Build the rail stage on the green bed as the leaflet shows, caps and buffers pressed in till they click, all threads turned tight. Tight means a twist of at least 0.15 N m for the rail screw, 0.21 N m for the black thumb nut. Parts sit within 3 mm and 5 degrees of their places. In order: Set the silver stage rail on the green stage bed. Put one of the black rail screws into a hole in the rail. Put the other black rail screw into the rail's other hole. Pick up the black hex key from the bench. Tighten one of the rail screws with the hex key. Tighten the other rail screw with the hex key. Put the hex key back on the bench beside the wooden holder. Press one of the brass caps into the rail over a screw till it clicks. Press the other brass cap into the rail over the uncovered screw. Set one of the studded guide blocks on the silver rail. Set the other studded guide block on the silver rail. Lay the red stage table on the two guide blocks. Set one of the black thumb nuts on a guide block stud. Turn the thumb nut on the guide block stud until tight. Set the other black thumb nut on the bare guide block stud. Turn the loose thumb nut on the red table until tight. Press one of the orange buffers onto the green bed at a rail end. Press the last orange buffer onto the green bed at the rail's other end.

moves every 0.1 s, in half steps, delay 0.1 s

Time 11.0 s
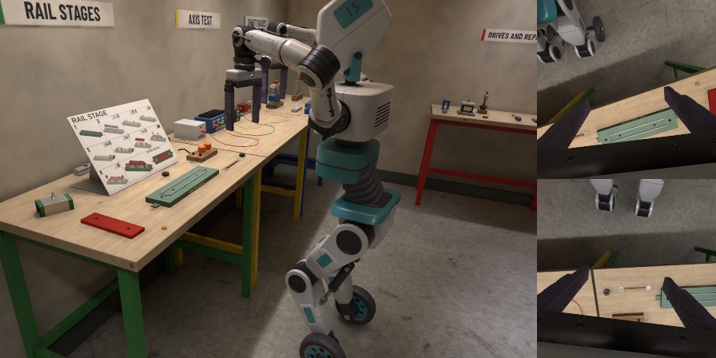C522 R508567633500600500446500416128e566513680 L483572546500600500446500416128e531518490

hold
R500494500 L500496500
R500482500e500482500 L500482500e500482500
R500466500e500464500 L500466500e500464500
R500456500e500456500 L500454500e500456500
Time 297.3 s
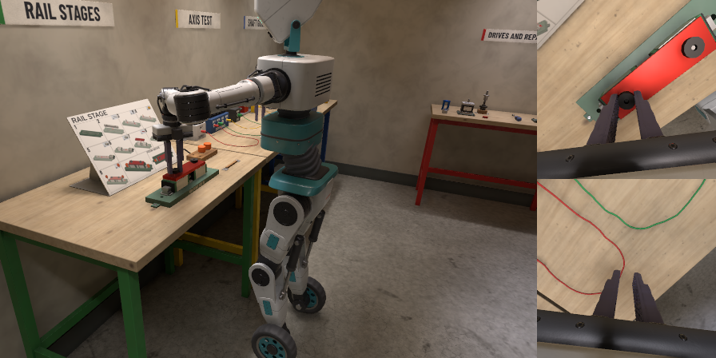C522 R494615743500600500598500522022e569542741 L421622564500600500581500559027e452548496

L500500500500500500510
hold
hold
hold
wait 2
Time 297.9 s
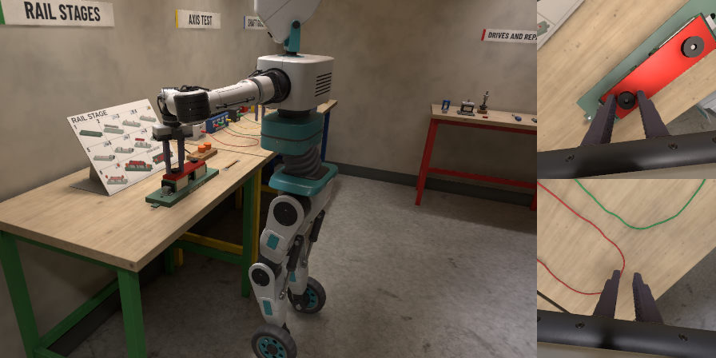C522 R494615743500600500598500522022e569542741 L421622564500600500581500559037e452548496

L500500500500492500500
L500500500500456500500
L500500500500418500500
L500500500500400500500
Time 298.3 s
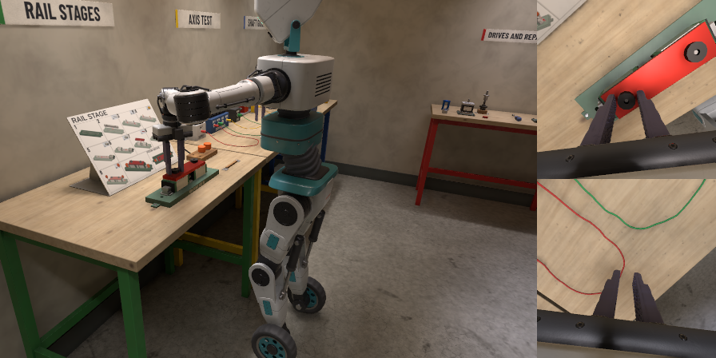C522 R494615743500600500598500522022e569542741 L421622564500600500571500570037e452548496

L500500500500398500500
L500500500500398500500
L500500500500398500500
L500500500498398501500
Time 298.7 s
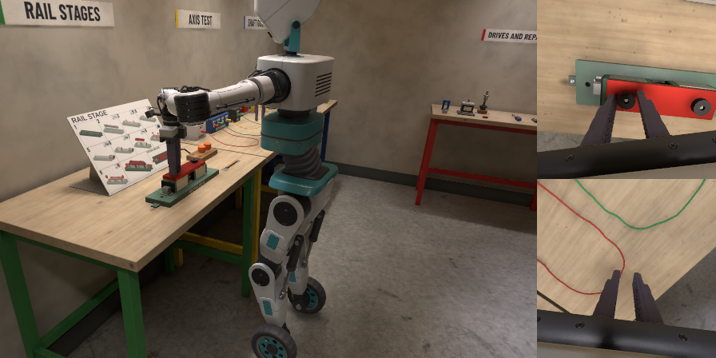C522 R494615743500600500598500522022e569542741 L421622564500600500503500600037e452548495

L500500500498396501500
L500500500500396500500
L500500500500398500500
L500500500500398500500
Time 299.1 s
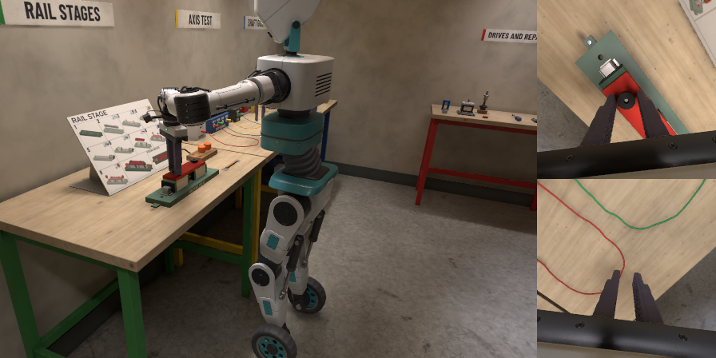C522 R494615743500600500598500522022e569542741 L421622564500600500438500579037e452548496

L500500500500398500500
L500500500500398500500
L500500500500396500500
L500500500500396500500e496494502
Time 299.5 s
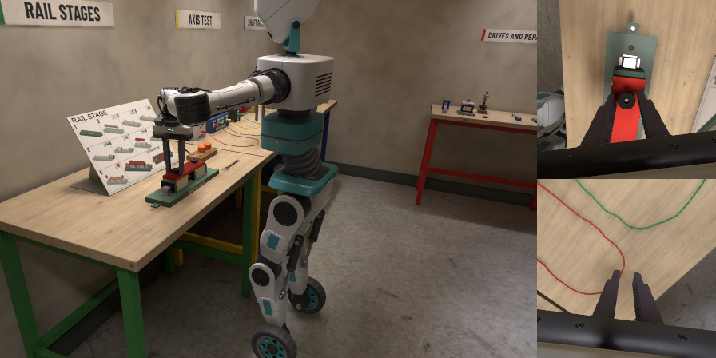C522 R494615743500600500598500522022e569542741 L421622564500600500400500503037e452549495

L500500500500398500500
L500500500500398500500
L500502500500398500500
L500500500500398500500
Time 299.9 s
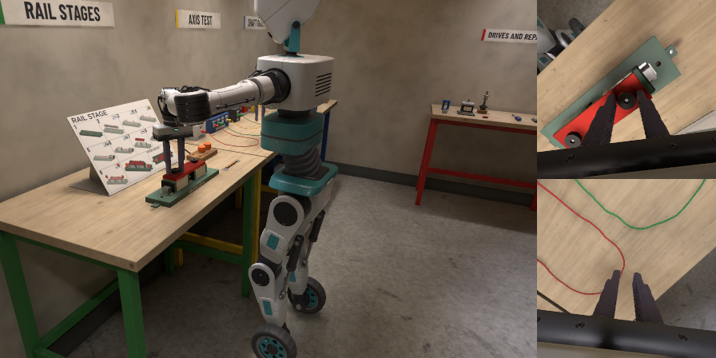C522 R494615743500600500598500522022e569542741 L421622564500600500428500431037e452548495

L500500500500398500500
L500500500500398500500
L500500500500396500500
L500500500500396500500
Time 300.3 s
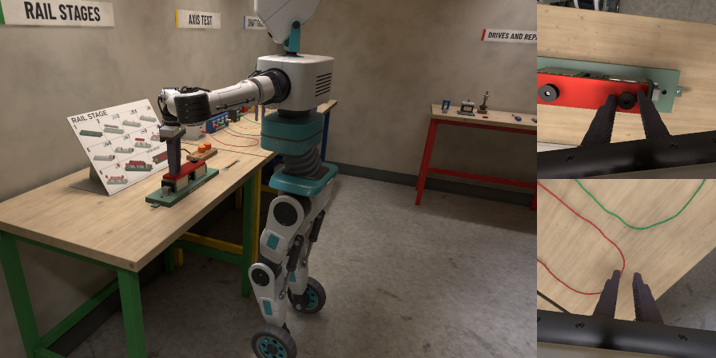C522 R494615743500600500598500522022e569542741 L421622564500600500497500400037e452548496

L500500500500398500500
L500500500500398500500
L500500500502398499500
L500500500500398500500
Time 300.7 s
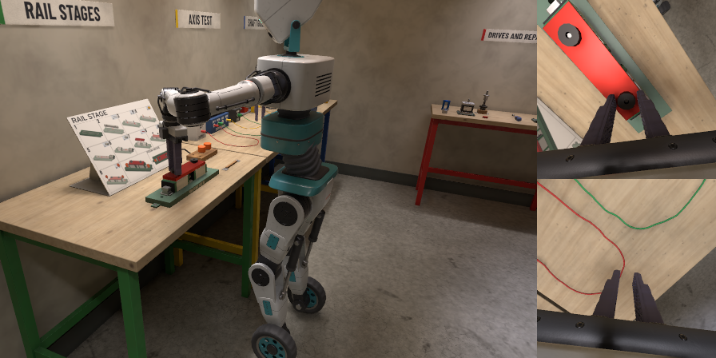C522 R494615743500600500598500522022e569542741 L421622564500600499569500428037e452549496

L500500500500404500500
L500500500500440500500
hold
hold
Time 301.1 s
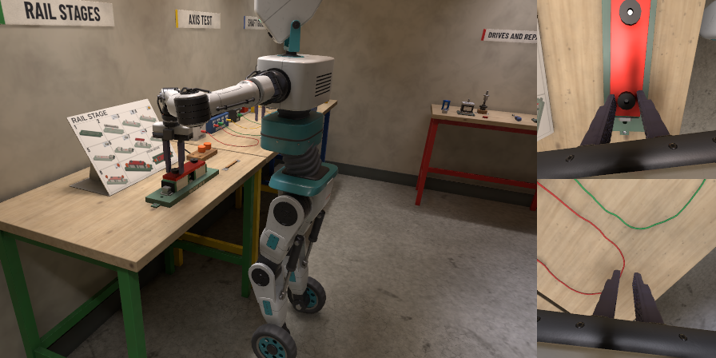C522 R494615743500600500598500522022e569542741 L421622564500600500599500484037e452549496

L500500500501500502463
hold
L500500500500500500500
hold
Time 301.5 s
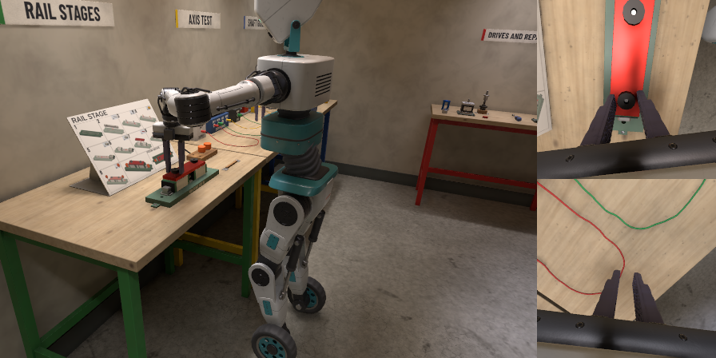C522 R494615743500600500598500522022e569542741 L421622564500600500599500485037e452549495

hold
hold
hold
hold
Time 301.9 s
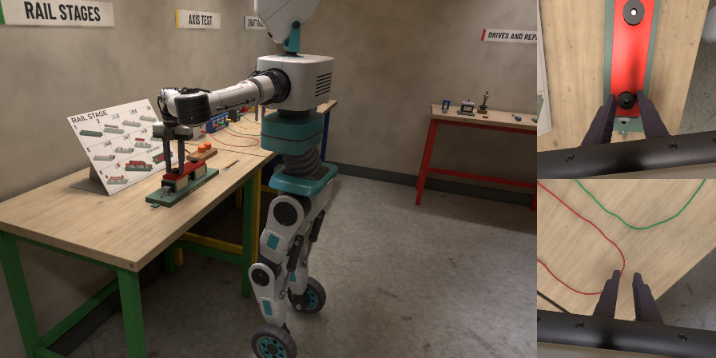C522 R494615743500600500598500522022e569542741 L421622564500600500599500485027e452549495

L500500500500508500500
L500500500500544500500e496492502
L500500500500582500500
L500500500500598500500
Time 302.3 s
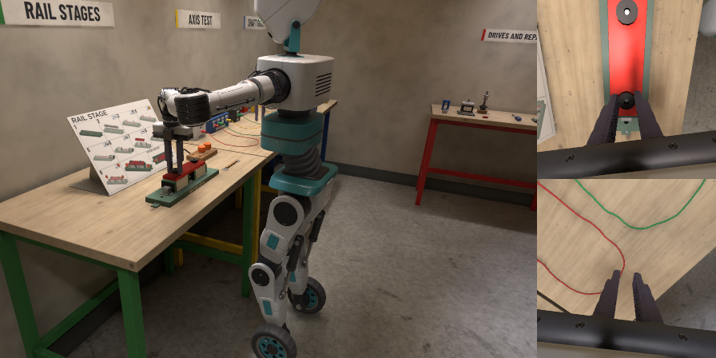C522 R494615743500600500598500522022e569542741 L421622564500600500596500471027e452548496

L500500500500602500500
L500500500500604500500
L500500500500604500500
L500500500500602500500
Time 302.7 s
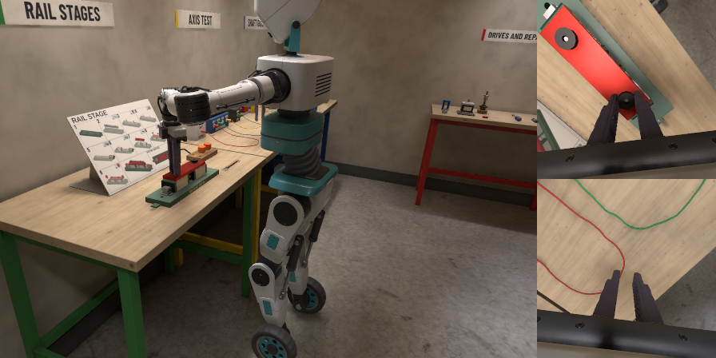C522 R494615743500600500598500522022e569542741 L421622564500600500548500412027e452548495

L500500500500602500500
L500500500500602500500
L500500500500602500500
L500500500500604500500
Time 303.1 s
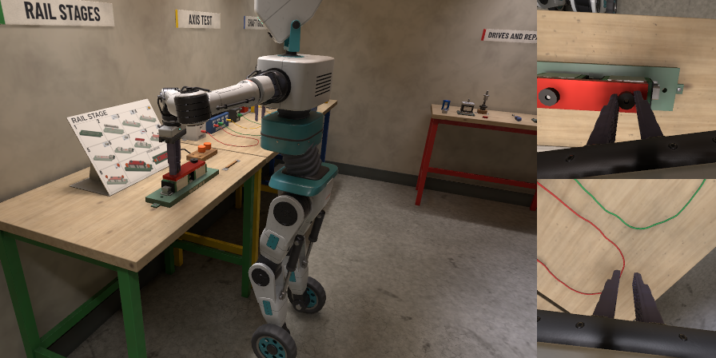C522 R494615743500600500598500522022e569542741 L421623564500600500473500404027e452548495

L500500500500604500500
L500500500500602500500
L500500500500602500500
L500500500500604500500
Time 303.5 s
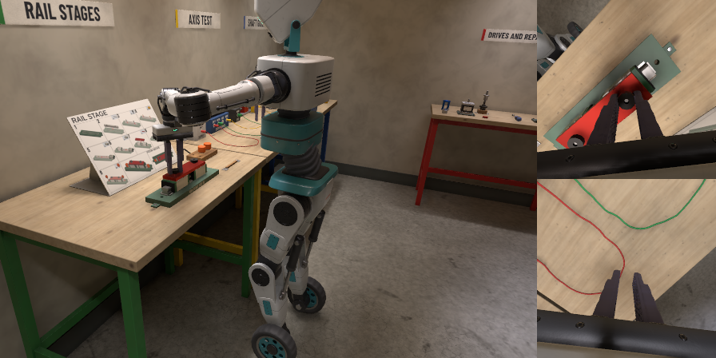C522 R494615743500600500598500522022e569542741 L421623564500600500413500451027e452548495

L500500500500604500500
L500500500500602500500e498496501
L500500500500602500500
L500500500500602500500
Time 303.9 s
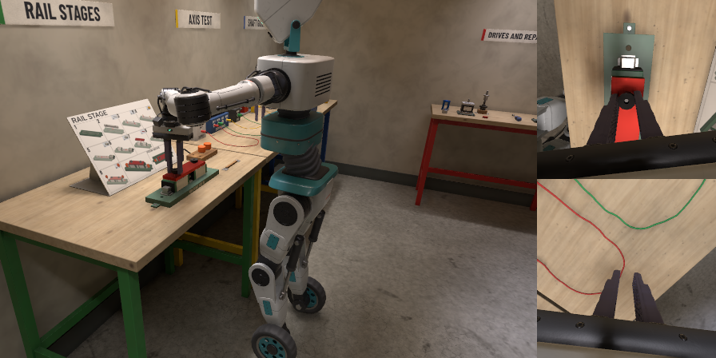C522 R494615743500600500598500522022e569542741 L421623564500600500404500528027e452548496

L500500500500602500500
L500500500500604500500
L500500500500604500500
L500500500500602500500
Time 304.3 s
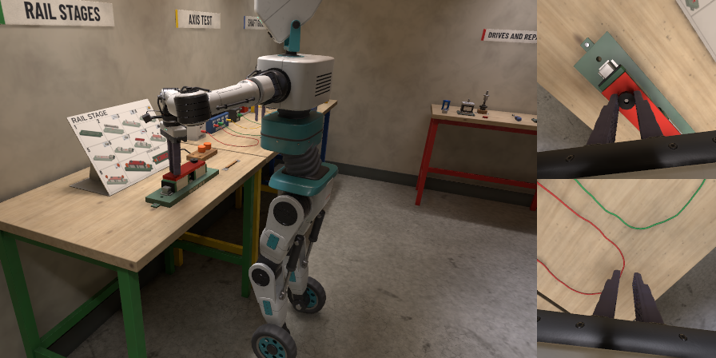C522 R494615743500600500598500522022e569542741 L421623564500600500452500587027e452548496

L500500500500602500500
L500500500500604500500
L500500500500604500500
L500500500500602500500e497492499
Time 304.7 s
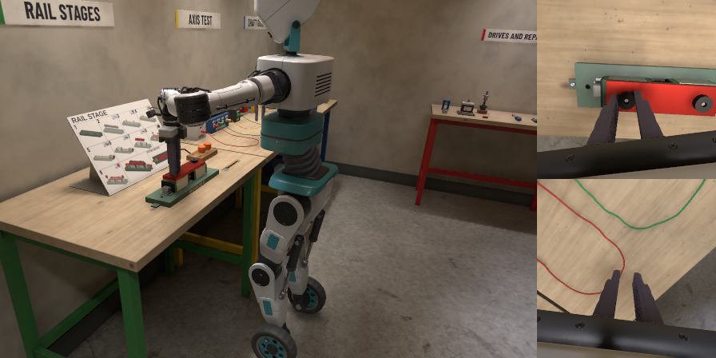C522 R494615743500600500598500522022e569542741 L421623564500600500528500596027e452548496

L500500500500594500500
L500500500500560500500
hold
hold
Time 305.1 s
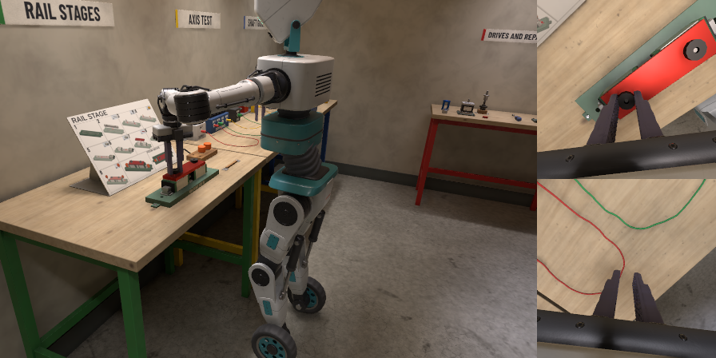C522 R494615743500600500598500522022e569542741 L421623564500600500578500562027e452548496

hold
L500500500500500500510
hold
hold
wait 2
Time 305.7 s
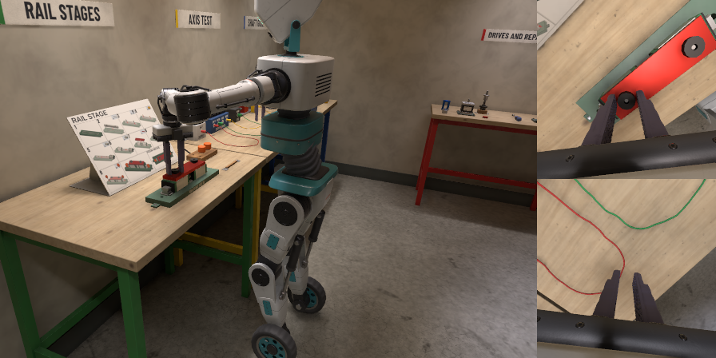C522 R494615743500600500598500522022e569542741 L421623564500600500581500559037e452548496

hold
L500500500500476500500
L500500500500434500500
L500500500500408500500
L500500500500400500500
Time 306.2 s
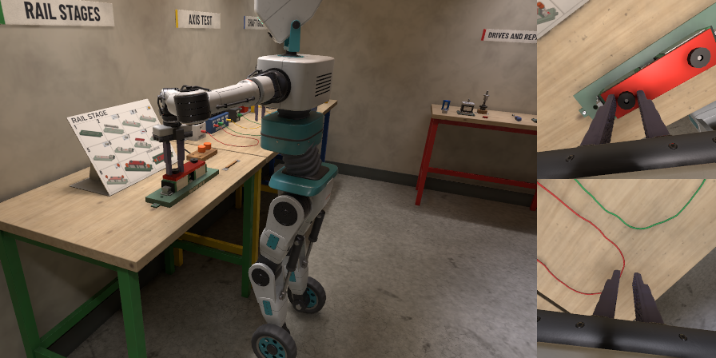C522 R494615743500600500598500522022e569542741 L421623564500600500565500576037e452548496

L500500500500398500500
L500500500500396500500
L500500500500396500500
L500500500500398500500
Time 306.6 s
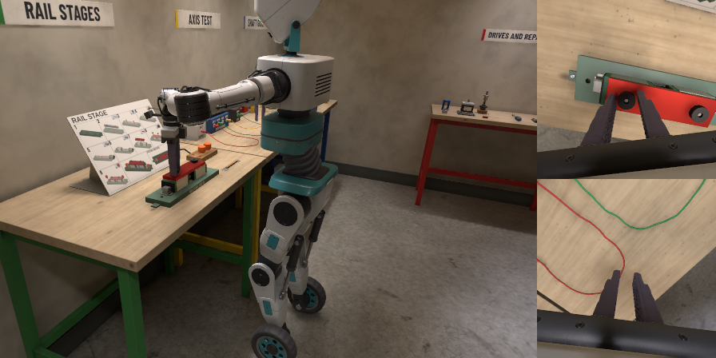C522 R494615743500600500598500522022e569542741 L421623564500600500492500600037e452548495

L500500500500398500500
L500500500500398500500
L500500500500398500500
L500500500500396500500
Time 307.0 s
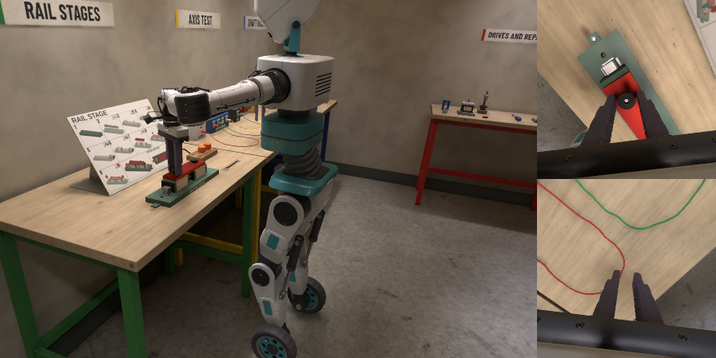C522 R494615743500600500598500522022e569542741 L421623564500600500424500565037e452548495

L500500500500396500500
L500500500499398498500
L500500500499398498500
L500500500500398500500e498496501
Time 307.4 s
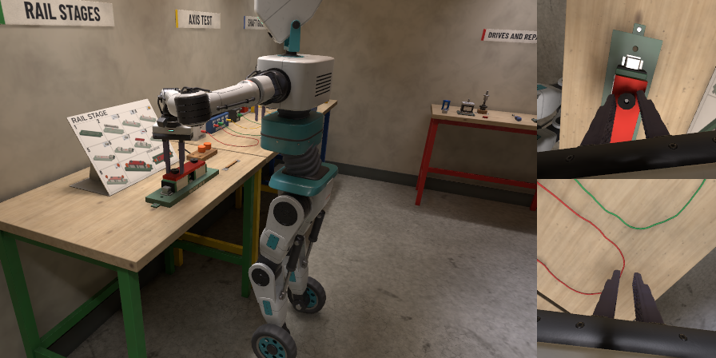C522 R494615743500600500598500522022e569542741 L421623564500600500400500492037e452549495

L500500500500398500500
L500500500500396500500
L500502500500396500500
L500500500500398500500
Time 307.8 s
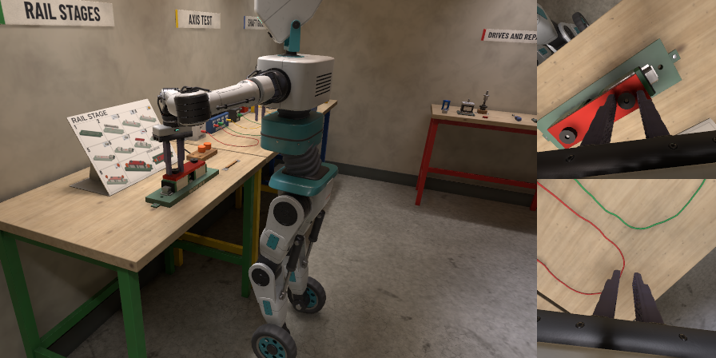C522 R494615743500600500598500522022e569542741 L421623564500600500435500424037e452548496

L500498500500398500500
L500500500500398500500
L500502500500398500500
L500500500500398500500
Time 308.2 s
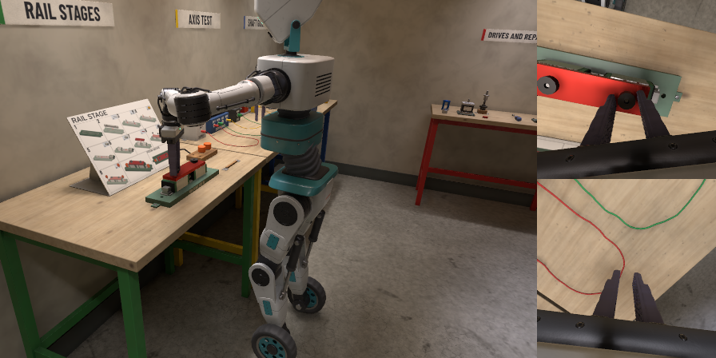C522 R494615743500600500598500522022e569542741 L421623564500600500507500400037e452549496

L500500500500420500500
L500500500500462500500
hold
hold
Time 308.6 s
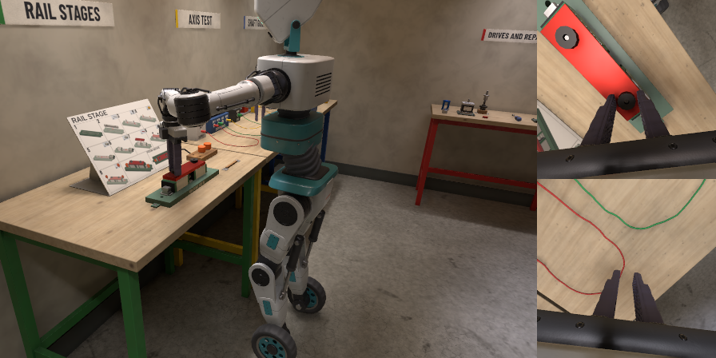C522 R494615743500600500598500522022e569542741 L421623564500600500559500419037e452549496

L500500500500500500463
hold
hold
hold
L500500500
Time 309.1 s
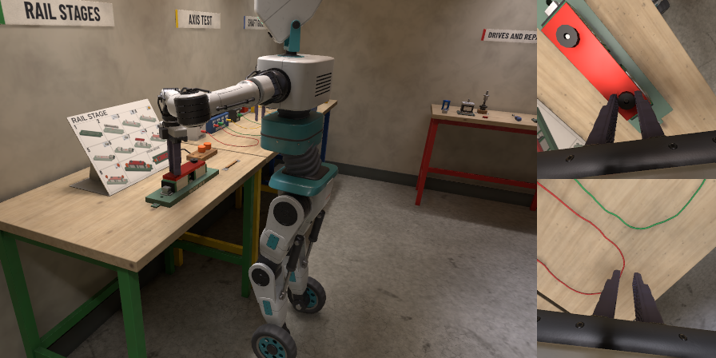C522 R494615743500600500598500522022e569542741 L421623564500600500560500420029e452549496

hold
L500500500500524500500
L500500500500568500500e499492498
L500500500500596500500
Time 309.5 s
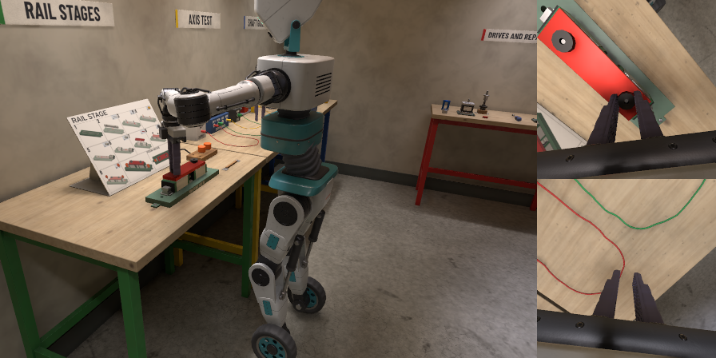C522 R494615743500600500598500522022e569542741 L421623564500600500554500416027e452549496

L500500500500604500500
L500500500500606500500
L500500500500606500500
L500500500500606500500
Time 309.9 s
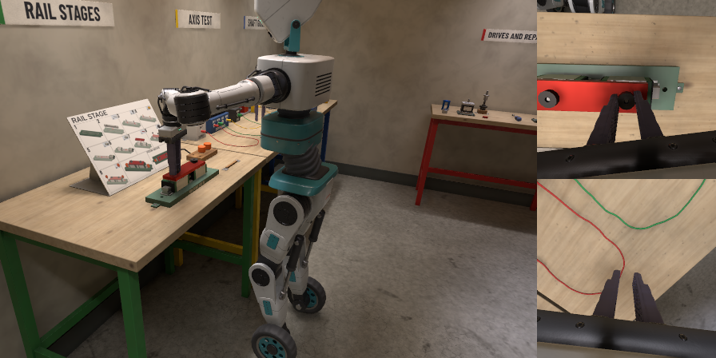C522 R494615743500600500598500522022e569542741 L421623564500600500470500405027e452548496

L500500500500606500500
L500500500500606500500
L500500500499604498500
L500500500500604500500
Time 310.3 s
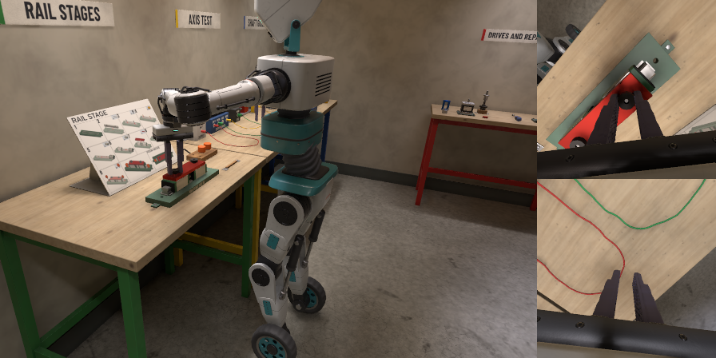C522 R494615743500600500598500522022e569542741 L421623564500600500410500456027e452548495

L500500500500606500500
L500500500500606500500
L500500500500606500500
L500500500500606500500
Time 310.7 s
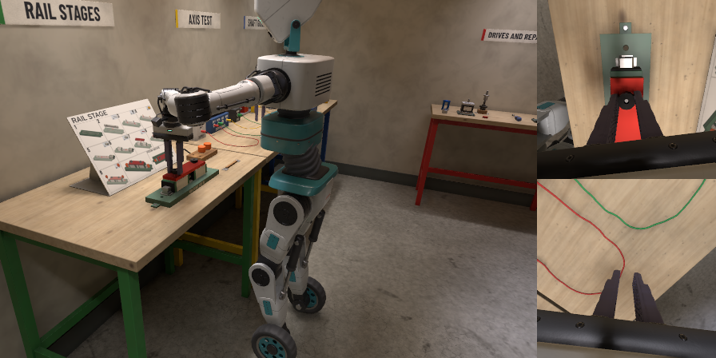C522 R494615743500600500598500522022e569542741 L421623564500600500406500534027e452548495

L500500500500606500500e496494502
L500500500500606500500
L500500500500606500500
L500500500500582500500
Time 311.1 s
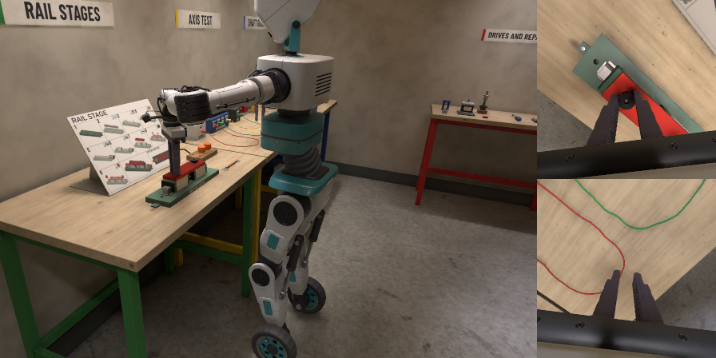C522 R494615743500600500598500522022e569542741 L421623564500600500459500591027e452548495

L500500500500538500500
hold
hold
L500500500500504500513
hold
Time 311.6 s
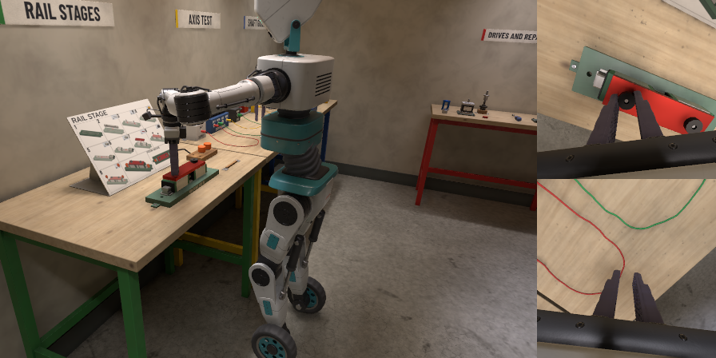C522 R494615743500600500598500522022e569542741 L421623564500600500484500599027e452548496

hold
hold
hold
hold
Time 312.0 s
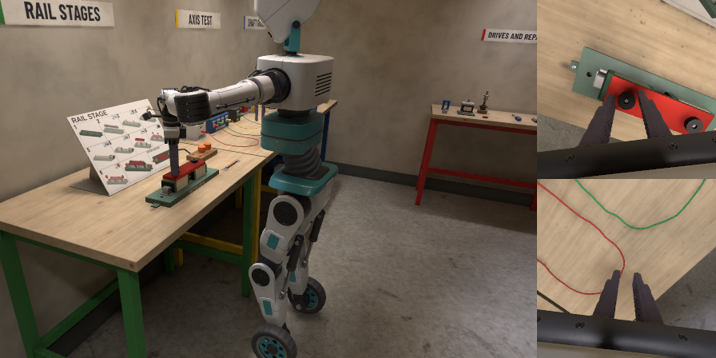C522 R494615743500600500598500522022e569542741 L421623564500600500485500599040e452548496

L500496500
L501474502
L500454511500498500512
L503464544498492501500
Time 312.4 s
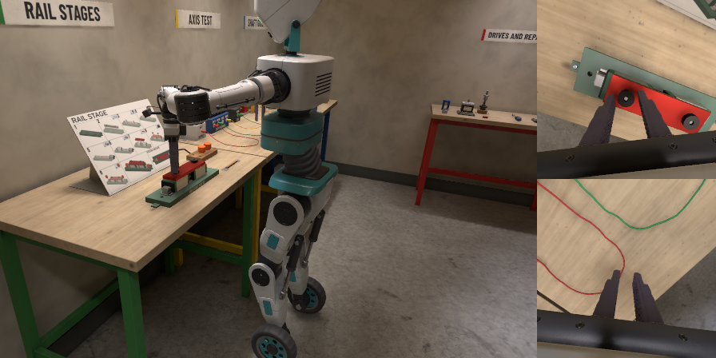C522 R494615743500600500598500522022e569542741 L421619564500600500485500599050e452547495

L508488581500486500500
L511502602500482500500e428526576
L510504606500480500500e427520589
L511504608500480500500e434524595
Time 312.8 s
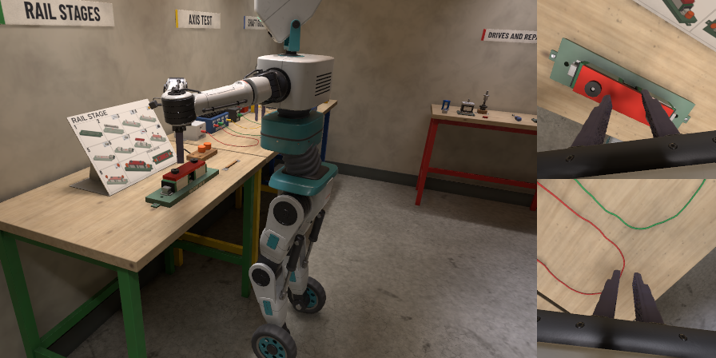C522 R494615743500600500598500522022e569541741 L423616583500600500474500597052e441551506

L511504608500482500500e443528602
L511504608500482500500e452520603
L511504608502480499500
L511504608503480501500
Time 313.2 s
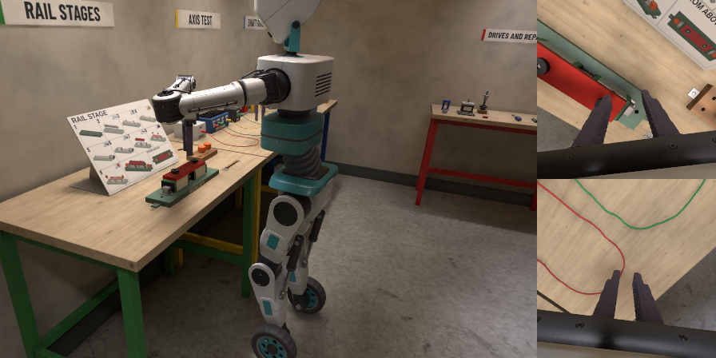C522 R494615743500600500598500522022e569542741 L426617606500600499460501592052e428556529

L511504608501482502500
L512504610501482502500
L512504610503482501500
L511506608502482499500
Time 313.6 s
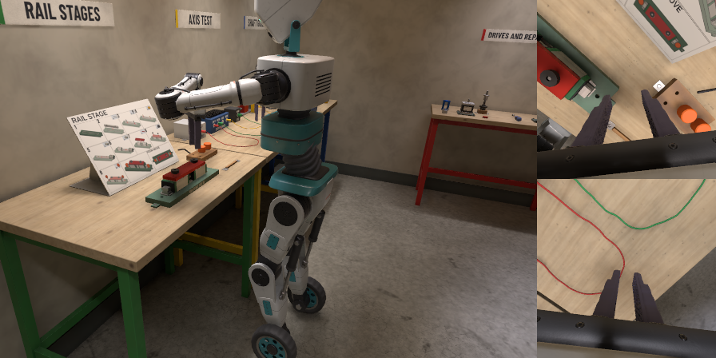C522 R494615743500600500598500522022e569542741 L429618631500600499447501585052e423559554

L510506606502482499500
L511504608501480502500
L509504609501480502500
L509506609503480501500e535488598
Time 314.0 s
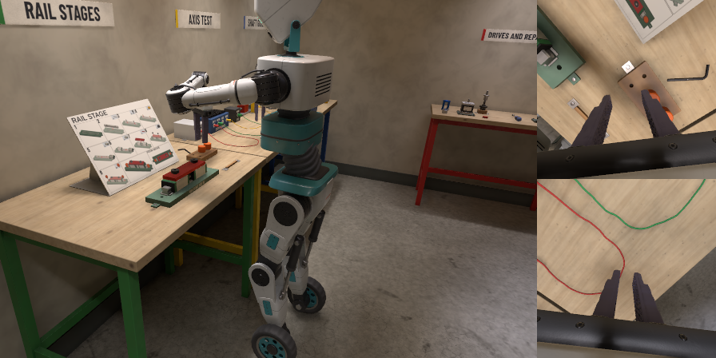C522 R494615743500600500598500522022e569542741 L431619655500600499435501576052e426560578

L509508605503480501500
L508514586503484501500
L505520563503492501500
L499522533
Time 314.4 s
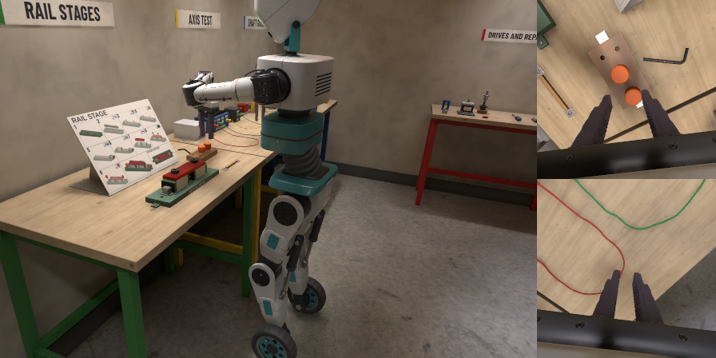C522 R494615743500600500598500522022e569542741 L434622675501600499426501567052e435558599

L498520510
L498514501503500501500
hold
hold
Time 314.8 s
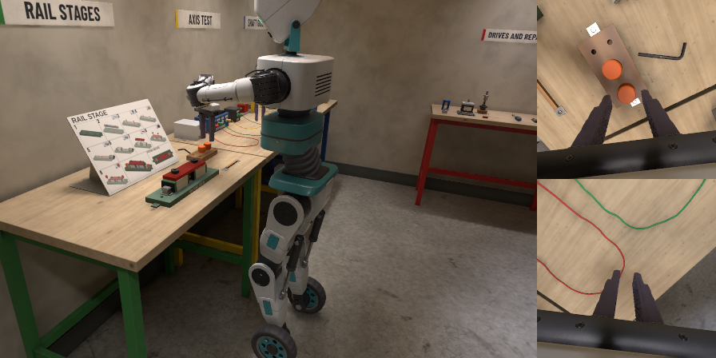C522 R494615743500600500598500522022e569542741 L434625678500600500426500567052e439559603

hold
L500518500
L500536500
L500542500
L500540500
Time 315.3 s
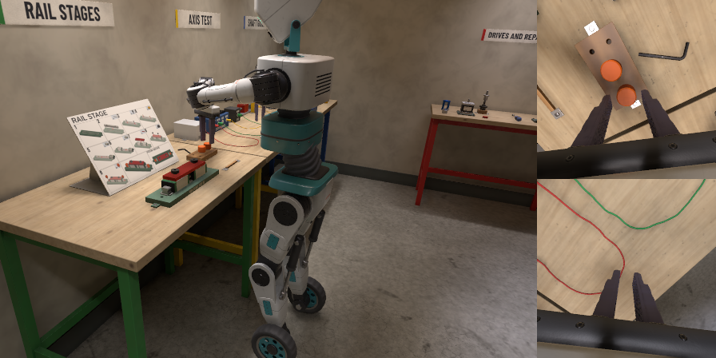C522 R494615743500600500598500522022e569542741 L434629678500600500426500567052e439561603

L500524500
hold
L500500500
hold
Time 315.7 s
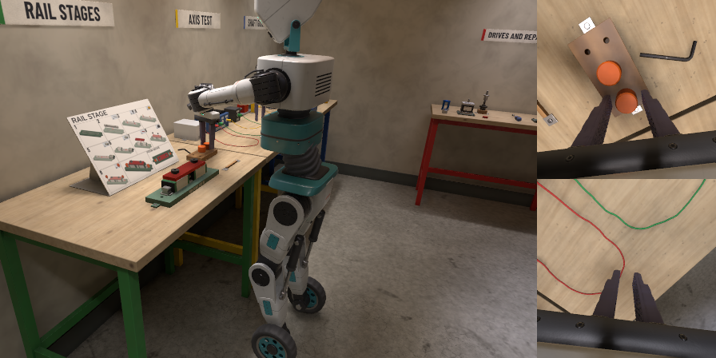C522 R494615743500600500598500522022e569542741 L434635678500600500426500567052e440564603

L500500500500500500460
L500500500500500500460
L500500500500500500460
L500500500500500500460
L500500500500500500490
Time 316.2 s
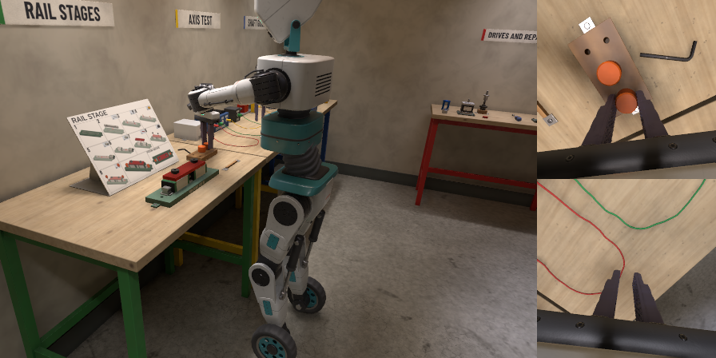C522 R494615743500600500598500522022e569542741 L434635678500600500426500567035e440564603

L500500500500500500490
L500496500500500500490
L500476500
L499456498
L502444488
L503440471500498500500e472472475
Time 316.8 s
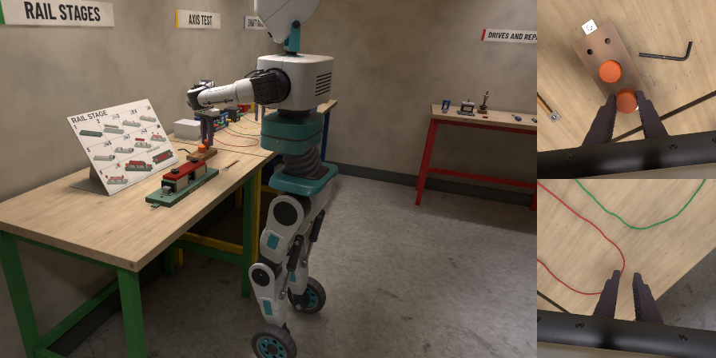C522 R494615743500600500598500522022e569542741 L434630678500600500426500567035e439562603

L506452443500492500500
L510468415499484498500
L512478399498482496500
L512482395497482499500
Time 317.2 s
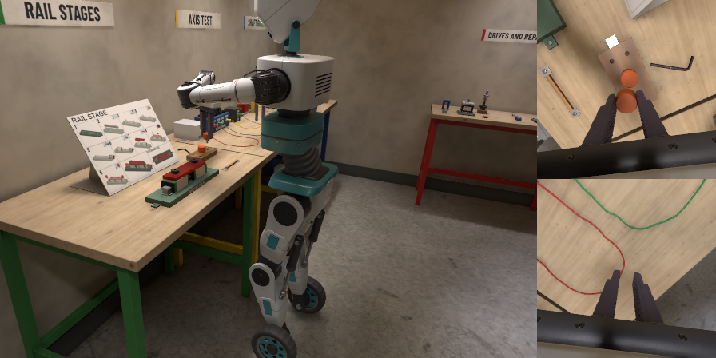C522 R494615743500600500598500522022e569542741 L435619666499600501422499562035e431559591

L514484394497482499500
L514484394497482497500
L514484394497484497500e484494405
L514486394497484499500e486474400
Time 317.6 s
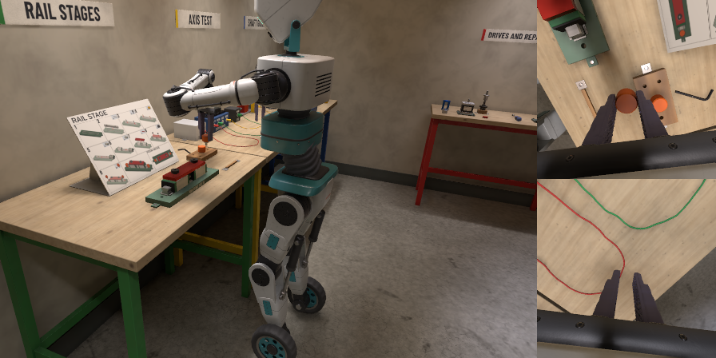C522 R494615743500600500598500522022e569542741 L437615643499600501414499551035e424561570

L512488395497480499500e494472403
L513492401499478498500
L509508424499486498500
L506526452
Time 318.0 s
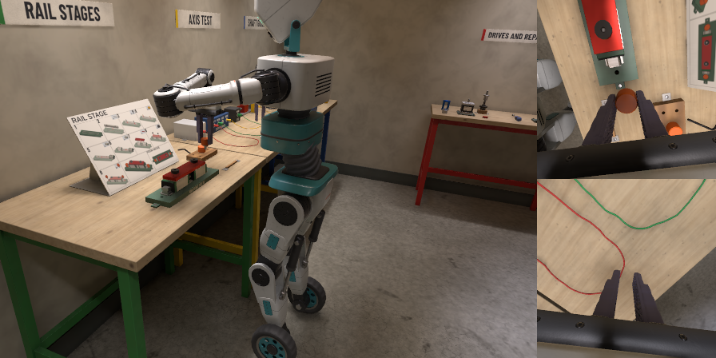C522 R494615743500600500598500522022e569542741 L440612620499600501407499538035e423557548

L503530477
L501522493
L500512500
hold
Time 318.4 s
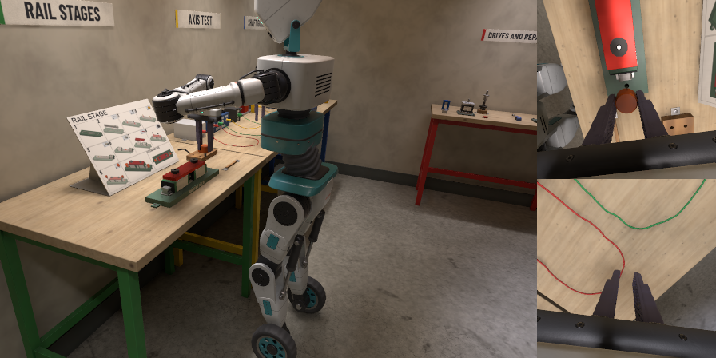C522 R494615743500600500598500522022e569542741 L441617614500600500407500536035e425559541

hold
hold
L500518500
L500538500
